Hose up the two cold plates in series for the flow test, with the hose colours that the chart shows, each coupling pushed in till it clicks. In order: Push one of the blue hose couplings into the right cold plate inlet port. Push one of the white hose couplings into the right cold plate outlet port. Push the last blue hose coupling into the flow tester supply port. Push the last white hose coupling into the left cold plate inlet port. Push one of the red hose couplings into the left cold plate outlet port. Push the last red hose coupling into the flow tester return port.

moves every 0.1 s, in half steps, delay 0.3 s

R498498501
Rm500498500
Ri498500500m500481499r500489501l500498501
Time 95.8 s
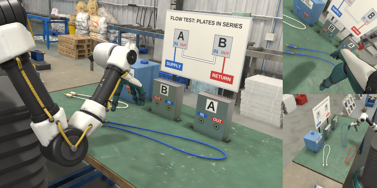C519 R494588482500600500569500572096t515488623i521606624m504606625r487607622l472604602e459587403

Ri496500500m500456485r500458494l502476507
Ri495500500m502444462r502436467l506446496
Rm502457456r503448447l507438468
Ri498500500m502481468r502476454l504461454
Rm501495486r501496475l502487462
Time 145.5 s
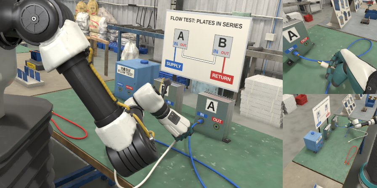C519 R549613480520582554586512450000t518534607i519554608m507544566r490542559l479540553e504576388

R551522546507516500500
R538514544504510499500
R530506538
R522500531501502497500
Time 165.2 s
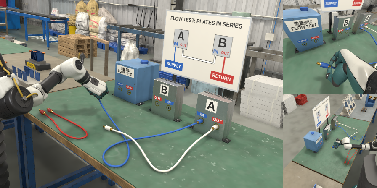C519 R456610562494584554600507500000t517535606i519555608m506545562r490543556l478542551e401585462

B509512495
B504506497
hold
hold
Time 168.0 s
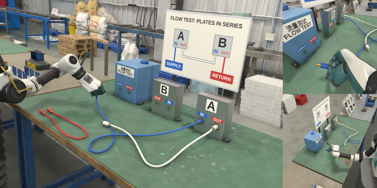C519 R455614582520581555585514449000t516535607i519555608m506545562r490543556l478542551e378590505

R514508515503518501500
R522512524504526499500t502510495i500491495
R526514529506530498500t503508496i502492496
R527516530506532498500t503510495i502491495
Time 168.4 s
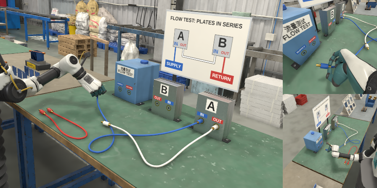C519 R456615583522581555582514445000t516535607i520554608m506545562r490543556l478542551e378590506

R527514528504530499500t503511494i501490494
R527508528504522499500t502510495i500491495
R529504529504514499500t503511494i501490494
R526500529t503512493i501489493
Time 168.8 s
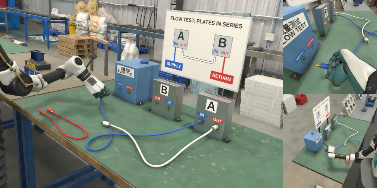C519 R462619589534579552569516430000t516535607i520554609m506545562r490543556l478542551e380586516

R521496522t504514493i502488492
R510496512i498489493
Rt504510495i500491495
R497496499t504509496i502492496
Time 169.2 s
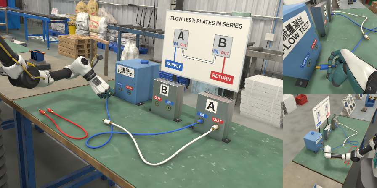C519 R468621595538578550563518424000t515535607i522554608m506545562r490543556l478542551e384581526

Rt504510495i502491495
Rt504511494i501490494
R504498502t504513493i500488493
R513502506t503510495i498492495
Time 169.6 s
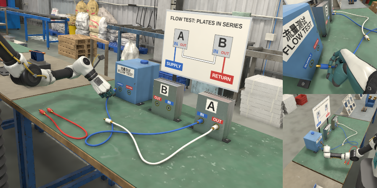C519 R470621596538578550563518424000t515535607i520554608m506545562r490543556l478542551e385579528

R518502510t503508496i499493496
R515500509t504510495i501492495
R511496510t504511494i502490494
R505496508t504512494
